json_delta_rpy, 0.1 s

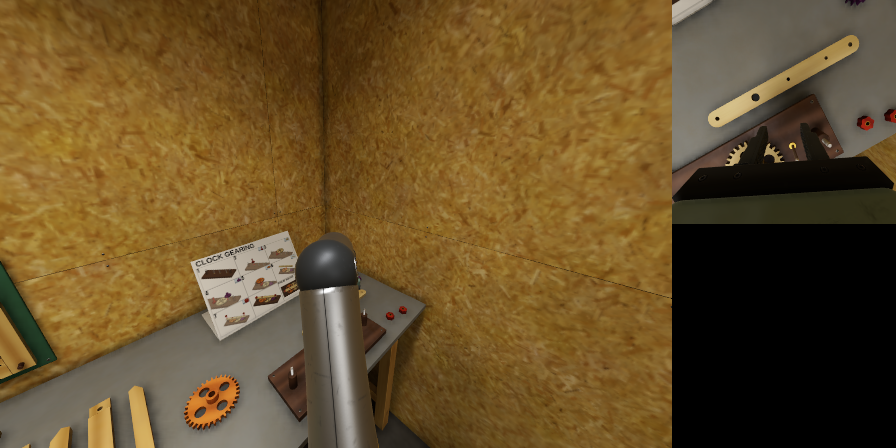R 454 -420 111, 15 -15 -98, -41 -91 8, 46. Base. Camera -2 83 671, 66 -67 -34, -72 -70 0

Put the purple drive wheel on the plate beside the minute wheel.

{"arm": {"position": {"x": 15.2, "y": -24.7, "z": -1.4}, "rotation": {"roll": -2.4, "pitch": -3.7, "yaw": -2.1}}}
